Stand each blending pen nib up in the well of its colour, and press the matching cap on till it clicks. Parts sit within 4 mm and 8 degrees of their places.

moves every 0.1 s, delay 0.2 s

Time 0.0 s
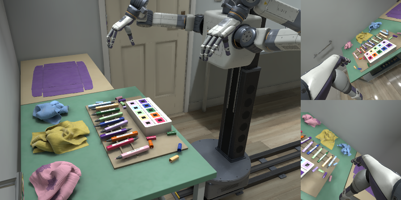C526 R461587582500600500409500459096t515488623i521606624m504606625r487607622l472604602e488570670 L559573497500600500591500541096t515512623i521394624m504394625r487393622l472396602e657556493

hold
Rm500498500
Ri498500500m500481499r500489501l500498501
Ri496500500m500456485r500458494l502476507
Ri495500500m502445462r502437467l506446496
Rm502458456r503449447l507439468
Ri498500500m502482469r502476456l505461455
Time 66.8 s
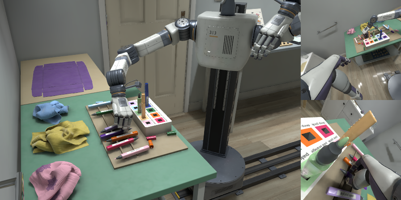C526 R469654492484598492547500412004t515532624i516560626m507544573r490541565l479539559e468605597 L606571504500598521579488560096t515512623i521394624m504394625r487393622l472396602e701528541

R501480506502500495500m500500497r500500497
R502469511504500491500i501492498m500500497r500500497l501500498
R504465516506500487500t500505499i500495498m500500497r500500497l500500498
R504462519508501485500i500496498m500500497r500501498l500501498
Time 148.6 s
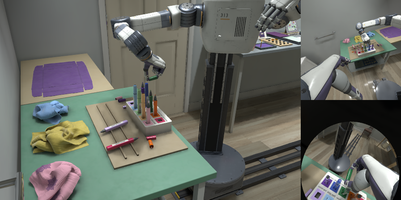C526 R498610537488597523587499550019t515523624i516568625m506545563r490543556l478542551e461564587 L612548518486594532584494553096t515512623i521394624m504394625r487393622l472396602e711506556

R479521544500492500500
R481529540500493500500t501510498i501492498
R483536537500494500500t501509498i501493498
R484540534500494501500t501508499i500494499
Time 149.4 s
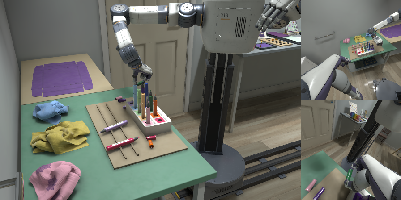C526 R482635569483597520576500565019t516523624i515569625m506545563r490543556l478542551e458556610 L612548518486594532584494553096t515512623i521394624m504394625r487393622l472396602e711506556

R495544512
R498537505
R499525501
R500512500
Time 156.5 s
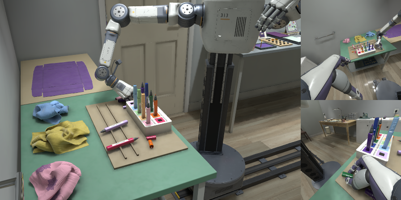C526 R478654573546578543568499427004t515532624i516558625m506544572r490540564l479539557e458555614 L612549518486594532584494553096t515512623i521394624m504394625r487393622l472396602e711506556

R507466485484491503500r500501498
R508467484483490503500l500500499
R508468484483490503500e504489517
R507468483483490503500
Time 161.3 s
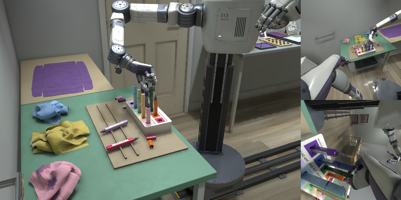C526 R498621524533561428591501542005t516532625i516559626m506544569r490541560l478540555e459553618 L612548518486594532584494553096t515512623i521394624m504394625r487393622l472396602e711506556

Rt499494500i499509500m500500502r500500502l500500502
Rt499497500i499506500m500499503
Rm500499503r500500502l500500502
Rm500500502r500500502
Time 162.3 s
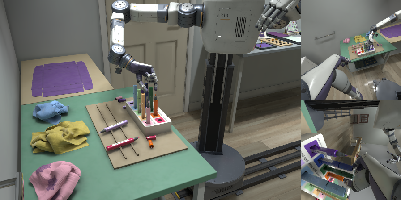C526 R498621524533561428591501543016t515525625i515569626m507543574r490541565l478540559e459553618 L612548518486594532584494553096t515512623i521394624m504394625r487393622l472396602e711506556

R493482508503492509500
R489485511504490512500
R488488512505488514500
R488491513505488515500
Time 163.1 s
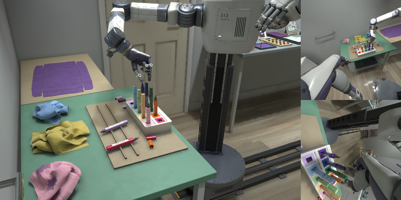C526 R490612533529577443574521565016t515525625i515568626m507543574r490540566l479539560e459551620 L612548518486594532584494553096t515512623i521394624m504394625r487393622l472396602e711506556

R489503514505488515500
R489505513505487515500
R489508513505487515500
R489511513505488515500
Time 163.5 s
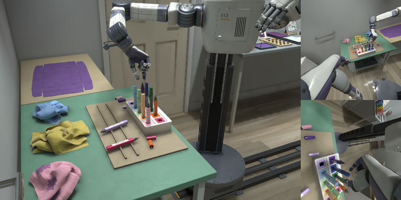C526 R485613539521586453555529578016t515525625i515568626m507543574r490540566l479539560e459551619 L612548518486594532584494553096t515512623i521394624m504394625r487393622l472396602e711506556

R489515514505488515500
R489518514505487515500
R489519514505487515500
R490519514505488515500
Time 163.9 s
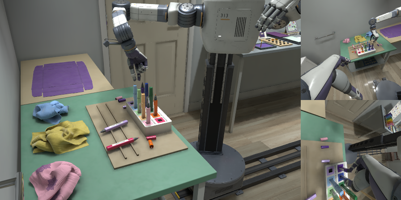C526 R480618545510592462533533588016t515525625i515568626m507543574r490540566l479539560e459552617 L612548518486594532584494553096t515512623i521394624m504394625r487393622l472396602e711506556

R490519514505488515500
R489520514505488515500
R489520514505488515500
R489520515505488514500
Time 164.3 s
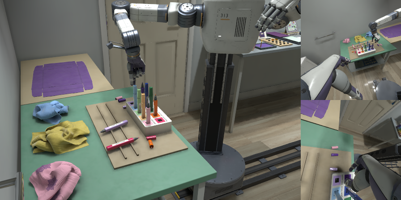C526 R475626551496595469510532594016t515525625i515568626m507543574r490540566l479539560e459552616 L612548518486594532584494553096t515512623i521394624m504394625r487393622l472396602e711506556

R490519514505487514500
R490520514505487515500
R490520514505488515500
R490520515505488515500
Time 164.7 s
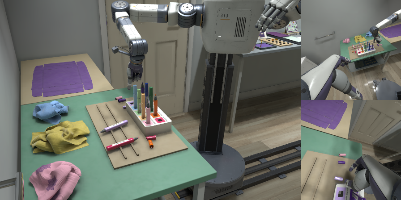C526 R470634557482595473486524596016t515525625i515568626m507543574r490540566l479539560e458554614 L612548518486594532584494553096t515512623i521394624m504394625r487393622l472396602e711506556

R489520515505488515500
R489520515504488515500
R489520515504488515500
R491519513504489513500
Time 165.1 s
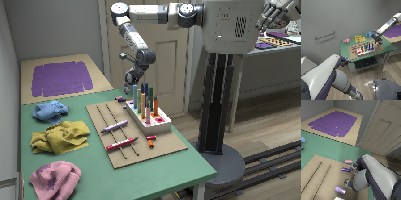C526 R465642563466591475466513593016t515525625i515568626m507543574r490540566l479539560e458557611 L612548518486594532584494553096t515512623i521394624m504394625r487393622l472396602e711506556

R493516510503491510500
R496512506502494506500
R498506503501498503500
hold
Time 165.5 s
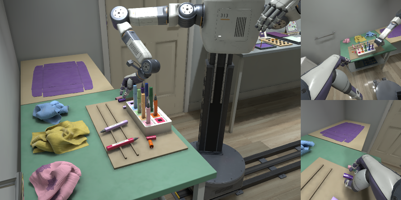C526 R461650568455585474451501587016t515525625i515568626m507543574r490540566l479539560e458561608 L612548518486594532584494553096t515512623i521394624m504394625r487393622l472396602e711506556

hold
R500507501t500506500i500494500
R499514501
R499515501i500494500
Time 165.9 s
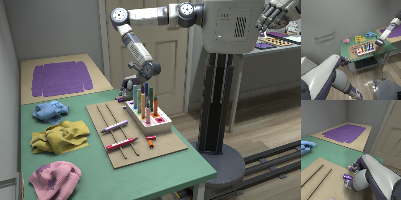C526 R461651568454585474451500587015t515525625i515568626m507543574r490540566l479539560e458562608 L612548518486594532584494553096t515512623i521394624m504394625r487393622l472396602e711506556

R500511500t499505500i500493500
R501506500t499505500i500494500
Rt500505500
R500500500501500500500t500502499i501496499
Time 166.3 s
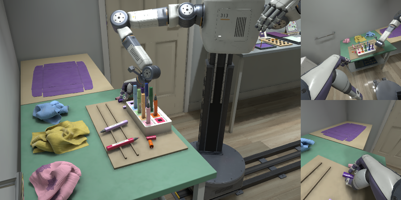C526 R461656568454585474451500587005t515532625i515560626m507543574r490540566l479539560e459565606 L612548518486594532584494553096t515512623i521394624m504394625r487393622l472396602e711506556

Rt500506498i501492497m500500498r500501498l500500498
Ri501493498m500500497r500500497
R500499500t500505498i501495498m500500497l501500497
R500493499499502499500m500500497r500500497
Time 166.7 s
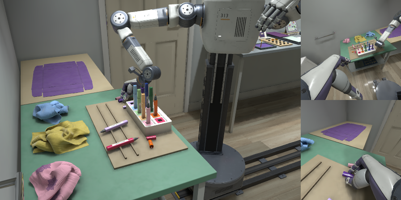C526 R461656568454585474451500587003t515532625i516558626m507543573r490540565l479539559e459565606 L612549518486594532584494553096t515512623i521394624m504394625r487393622l472396602e711506556

R501486498498503496500m500500497l501501498
R503482496497506492500t500505499r500501498
R506482495496509488500
R506483493495510486500
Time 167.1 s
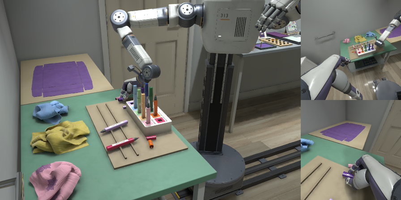C526 R461652568457586474453503588003t515532624i516558625m507543570r490540562l479539556e458561608 L612548518486594532584494553096t515512623i521394624m504394625r487393622l472396602e711506556

R506484493495511485500
R507485493496511485500
R507485493495512485500e501489515
R506485493495512485500e501492517
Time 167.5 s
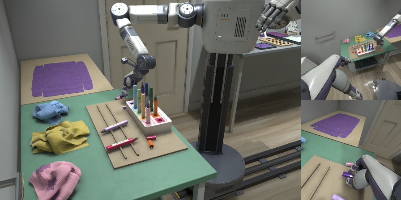C526 R464646566468591474467515593003t515532624i516558625m507543569r490541561l479540556e458555613 L612548518486594532584494553096t515512623i521394624m504394625r487393622l472396602e711506556

R506486493495511484500e503492515
R506486494495511484500e503492513
R507487494495511485500
R506486493495511485500
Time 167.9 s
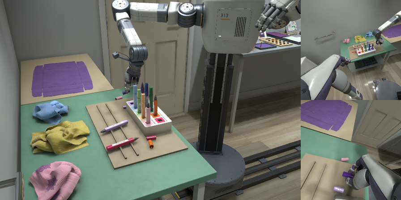C526 R468640562486595471490528596003t515532624i516558625m507543569r490541561l479540556e459550620 L612549518486594532584494553096t515512623i521394624m504394625r487393622l472396602e711506556

R506486493495511485500
R506486494495512485500
R507486494495511485500
R507486494495511485500
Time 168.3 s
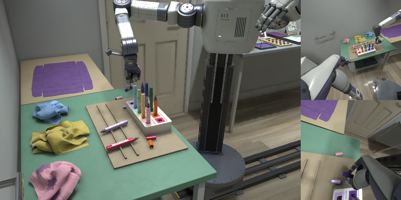C526 R471634559501594465512534593003t515532624i516558625m507543569r490541561l479540556e460548625 L612548518486594532584494553096t515512623i521394624m504394625r487393622l472396602e711506556

R507487494495511485500t501506499i500496499m500501499l500500499
R507487494495512485500
R507487494495512485500
R507487494494511485500
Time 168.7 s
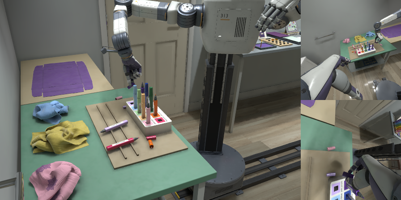C526 R475628556515589458534536587004t515532624i516558626m507544569r490541561l479540555e462546629 L612548518486594532584494553096t515512623i521394624m504394625r487393622l472396602e711506556

R507487494494511485500e503502511
R507487495495511485500
R507487494495511484500
R507488494495511484500
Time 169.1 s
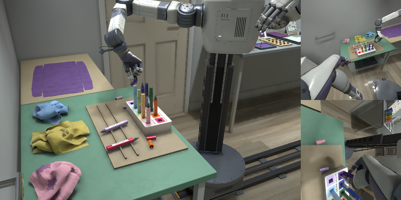C526 R478622554525581448555532577003t515533625i516559626m507544568r490541561l479540555e463546634 L612548518486594532584494553096t515512623i521394624m504394625r487393622l472396602e711506556

R507488494495512485500
R508487494495511485500
R508487495495511485500
R508489495495511485500
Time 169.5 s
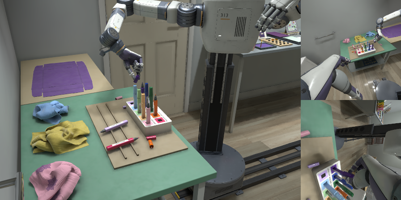C526 R481617551532571437573523564003t515533625i516559626m507544568r490541561l479540555e464546637 L612549518486594532584494553096t515512623i521394624m504394625r487393622l472396602e711506556

R508491494494512485500
R508495494495511485500
R508500495495510486500
R506506496496508490500
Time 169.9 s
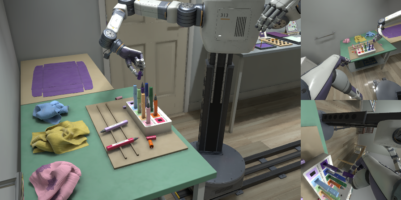C526 R484612548535560428585512551003t516533625i516559626m507544568r490541561l479540555e465547640 L612548518486594532584494553096t515512623i521394624m504394625r487393622l472396602e711506556

R504509498498505494500
R502506499499503497500
hold
R500500500
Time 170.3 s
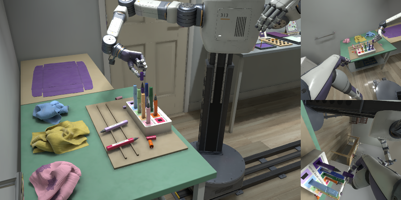C526 R487614546535551421591500541003t516533625i516559626m507544568r490541561l479540555e466548641 L612548518486594532584494553096t515512623i521394624m504394625r487393622l472396602e711506556

hold
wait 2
Re500504500
R501500500500499499500
R501500500
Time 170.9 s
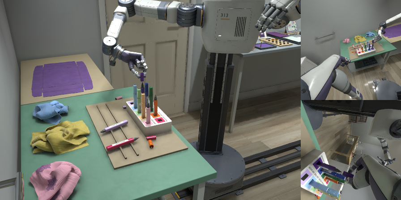C526 R487614546534550421592500540003t516533625i516559626m507544568r490541561l479540555e466549641 L612548518486594532584494553096t515512623i521394624m504394625r487393622l472396602e711506556

hold
hold
R500501500500497499500
R499502501500494499500
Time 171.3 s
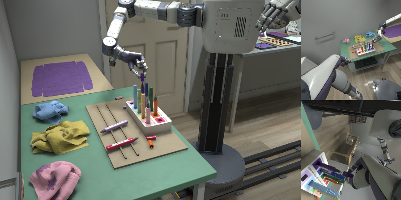C526 R487614546535550421591500541003t516533625i516559626m507544568r490541561l479540555e465549641 L612548518486594532584494553096t515512623i521394624m504394625r487393622l472396602e711506556

R499505501500495499500
R500509500
R500514500500499500500
R500516500
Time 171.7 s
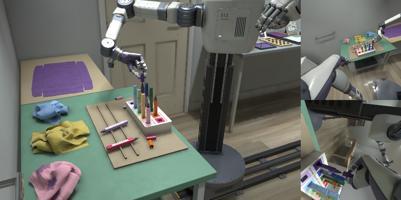C526 R487616546541550423589498546003t516533625i516559626m507544568r490541561l479540555e464550638 L612549518486594532584494553096t515512623i521394624m504394625r487393622l472396602e711506556

R500514500
R500511500
hold
R500502500
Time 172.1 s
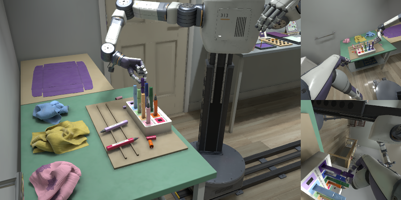C526 R487622546541550423589498546003t516533625i516559626m507544568r490541561l479540555e463551635 L612548518486594532584494553096t515512623i521394624m504394625r487393622l472396602e711506556

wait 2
Rt500502499i500497499
Rt499500500i500499500
R500501500t500498500i500502500
Rt500496500i499505500
